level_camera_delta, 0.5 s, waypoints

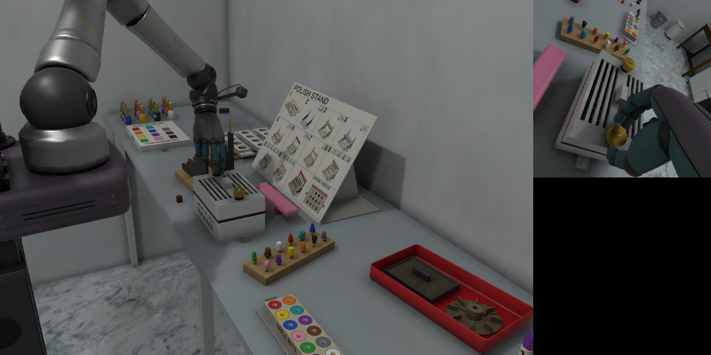R -125 474 1149, 0 100 0, 25 0 -97, 32, tips 15 23 124, 24 70 125, 7 71 125, -10 41 64, -22 40 57. Base. Camera 599, 0 40 92, 100 -1 0

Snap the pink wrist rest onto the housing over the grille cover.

R500496500500374499501t500500500i500500500m499500500r500499502l500500502 B500500500
